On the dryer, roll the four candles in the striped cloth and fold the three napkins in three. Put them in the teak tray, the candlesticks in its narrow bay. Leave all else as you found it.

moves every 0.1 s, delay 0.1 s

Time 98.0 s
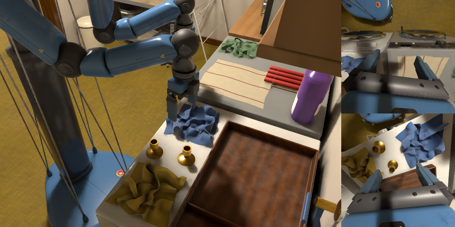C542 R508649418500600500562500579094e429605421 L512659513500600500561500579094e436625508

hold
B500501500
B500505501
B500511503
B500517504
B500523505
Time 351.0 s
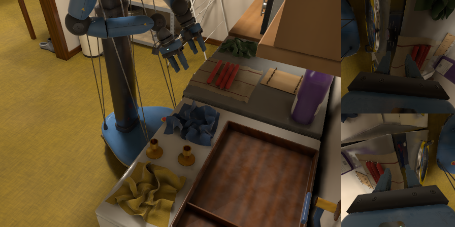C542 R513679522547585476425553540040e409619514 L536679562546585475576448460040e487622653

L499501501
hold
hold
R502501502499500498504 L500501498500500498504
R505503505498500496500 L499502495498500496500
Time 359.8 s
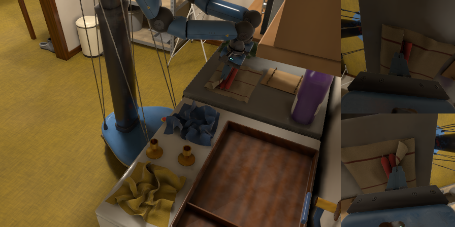C542 R558681510482598509413479545002e490618518 L572681537482598510587521455002e528617589

hold
R500500500501499500500 L500500500500500501500
R501499500502498501500 L501499499501500502500
R502499499503496503500 L502499499502500503500
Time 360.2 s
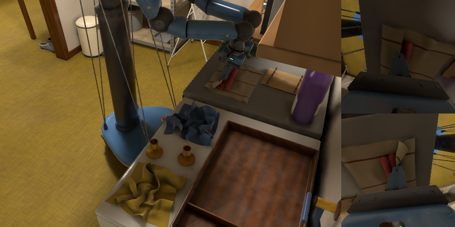C542 R558681510481598510413479544002e490618518 L572681537481598510587522455002e528616588

R503499498504493505500 L504499498503500505500
R504500498506492506500 L505500498503500507500
R505500497507491507500 L505500497504500508500
R506501497507491507500 L505501498504500508500
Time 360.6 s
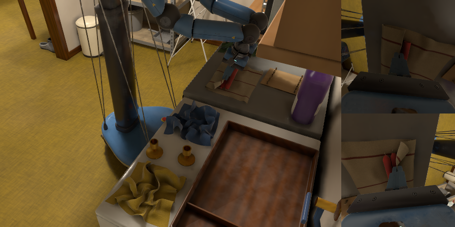C542 R559681509473595515411469533002e496614516 L574681536472595515584531456002e533612584

R505502498506492506500 L505502498504500508500
R504502498505493504500 L503503498503500506500
R503502498504495503500 L502502499502500504500
R502501499503497502500 L501501500501500503500
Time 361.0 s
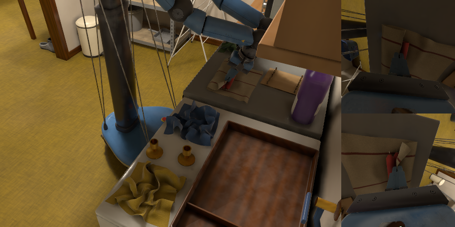C542 R562682508463591519411459519002e508605513 L575682535463591520580542458002e543602576

L500500500
R500500500
hold
hold
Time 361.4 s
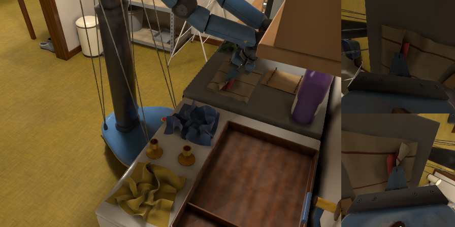C542 R562682508461590520411458517002e511601512 L576682535461590520580544458002e546598574

hold
hold
R500500500500500500532 L500500500500500500532
hold
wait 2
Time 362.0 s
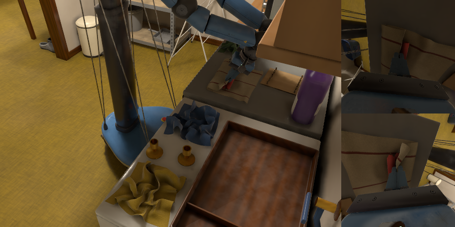C542 R562682508461590520411458517011e511601512 L576682535461590520580544458002e546598574

hold
hold
hold
hold
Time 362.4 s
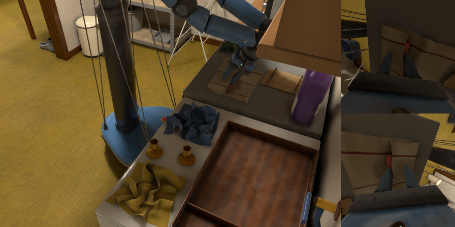C542 R562682508461590520411458517034e511601511 L576682535461590520580544458034e546598574

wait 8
R502500498498502498500 L502499499499500498500
R504500496496504496500 L505499497498500495500
R506499495494505494500 L507499496496500492500
R508497494493507492500 L508498496495500490500
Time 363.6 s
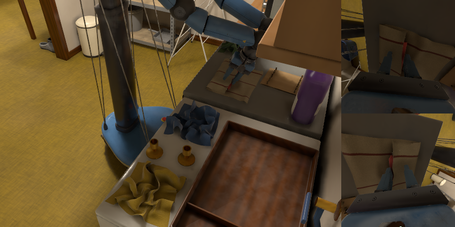C542 R563682506466592518410462522034e509603512 L577682534465592518582539457034e544600575

R508496493492509491500 L508496496495500490500
R507495493492509491500 L507494496495500490500
R506493494493509492500 L507493497495500490500
R504491496495508493500 L505492497496500492500
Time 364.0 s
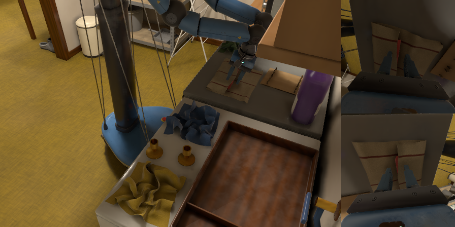C542 R567680503480597510410478537034e502610514 L581680532480597511586523455034e537608581

R503492497496506495500 L504493498497500495500
R502495498497504497500 L502495499498500497500
L501497500499500498500
hold
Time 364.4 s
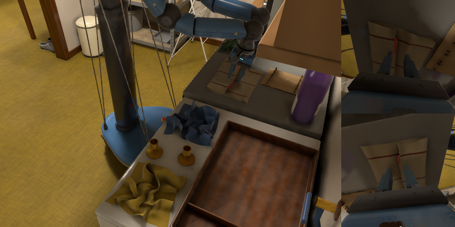C542 R568677502488599506412486546034e497613515 L582677531487599506588514454034e534612584

hold
L500500500
R500499499500500499503 L501500500500500500503
R503499497 L505500499500500499500
R508500495499500498500 L509500497499500498500
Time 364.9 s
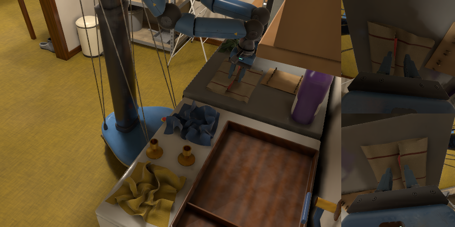C542 R568677502488599506412487546034e497613515 L582677531488599506588514454034e533612584

R513502492498500496500 L515501494498500496500
R515504489497500494500 L519503493497500495500
R517505488497500494500 L520505492497500494500
R517506489497500494500 L520506492497500494500
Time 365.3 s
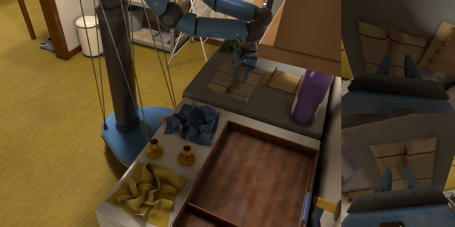C542 R573678499494600504412493546037e499612514 L588678529493600504588508454037e536610583

R517508489497500495500 L521508491498500495500
R515511490 L519511491498500497500
R512512492 L514512493
R507513495 L508513496
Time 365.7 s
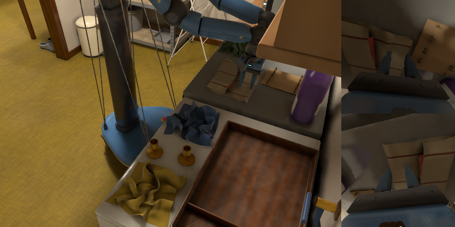C542 R580682494500600500411500546037e504608512 L597682525500600500589501454037e541604579

R503511498 L503511498
R500508500 L500508500
hold
hold
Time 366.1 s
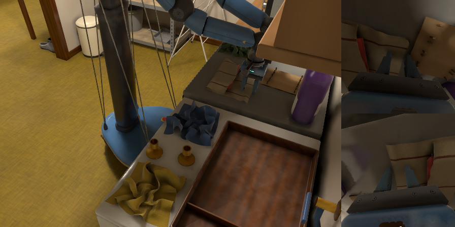C542 R582687492500600500411500546037e508604510 L600687524500600500589500454037e545599575

hold
hold
hold
R500501500 L499501500
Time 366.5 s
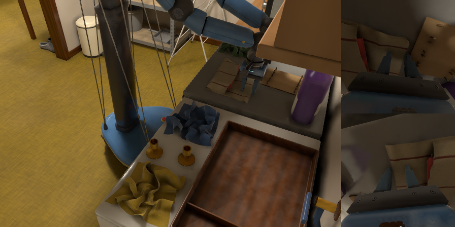C542 R582687492500600500411500546037e508604511 L599687524500600500589500454037e545599575

R499502500 L499502500
R498503501 L499503500
R498504501 L499503500
R499504501 L499504501
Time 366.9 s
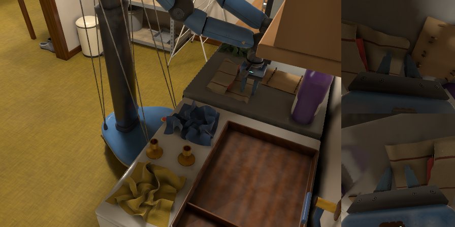C542 R582688492500600500411500546037e508604510 L599688524500600500589500454037e546598575

R500503500 L500503500
R500502500 L501502500
R500501500 L500502500
R500501500500500500497 L500501500500500500497
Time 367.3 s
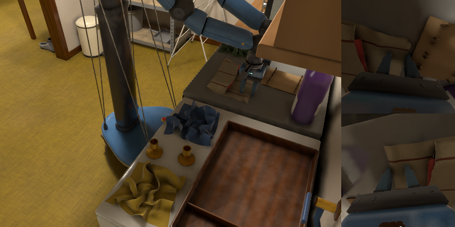C542 R582690493500600500411500546037e509603510 L599690524500600500589500454037e546597574

R500501500500500500496 L499501501
R500501500500500500509
hold
hold
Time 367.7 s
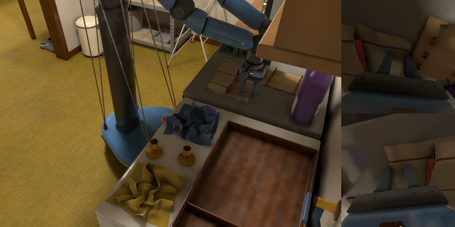C542 R582690493500600500411500546037e509603510 L599690524500600500589500454034e546597574

hold
hold
L500501500500500500503
hold
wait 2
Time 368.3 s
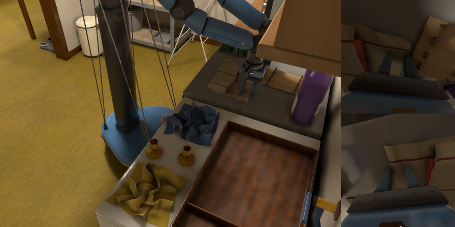C542 R582690493500600500411500546036e509603510 L599690524500600500589500454034e546597574

R499501500500500499497 L499501501501500500497
L498501501
R498501501500500500500 L498501501
R498501501500500500497 L498501501500500500497
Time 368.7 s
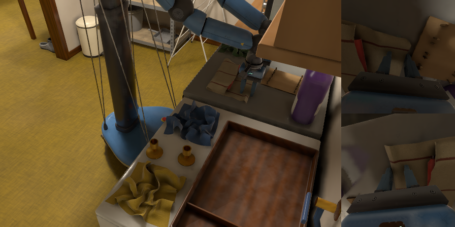C542 R582690493501600500411500546033e508604511 L599690524500600500589500454034e546597574

R498501501 L498501501
R498501501500500500497 L498501502500500501497
L498501502
R499501501500500500497 L498501501500500500497
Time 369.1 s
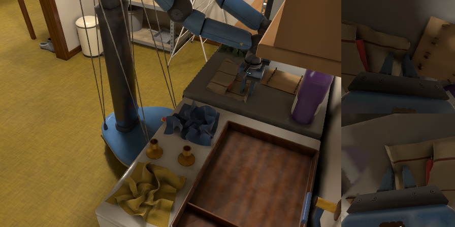C542 R581690493500600500411500546027e507605511 L598690525500600500589500454028e545599575

R498501501 L498501501
R498501501500500500497 L497501501500500500497
R498501501
R498501501500500500497 L498501501500500500497
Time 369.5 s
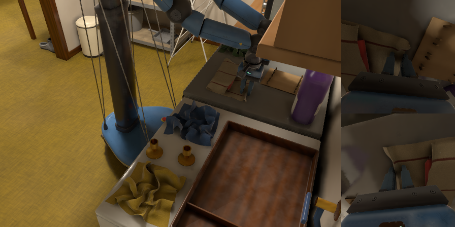C542 R580690493500600500411500546020e506606511 L597690525500600500589500454022e544601576

R498501501 L498501502
R498501501500500500497 L498501502500500500497
R498501501 L498501501
R498501501500500500497 L498501501501500501497
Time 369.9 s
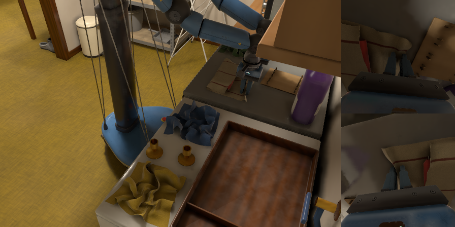C542 R579690494500600500411500546014e505607512 L597690525500600500589499454017e543603577

L498501501
R499501501500500500497 L498501501500500500497
R498501501 L498501501
R498501501500500500497 L498501501500500500497
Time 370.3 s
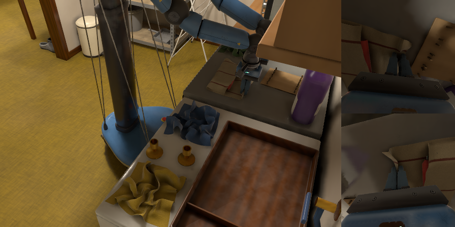C542 R579690494500600500411500546007e504608512 L596690526500600500589500454011e542603578

R498501501 L498501501
L498501501
R499501500
hold
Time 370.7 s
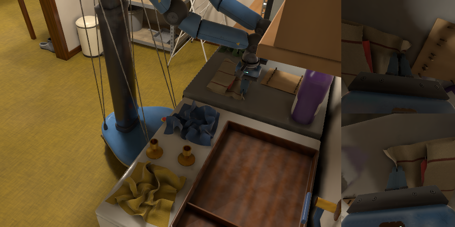C542 R578690495500600500411500546002e503608512 L595690526500600500589500454009e541604578

hold
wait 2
R500501500500500500497 L499501501500501500497
hold
R499500500
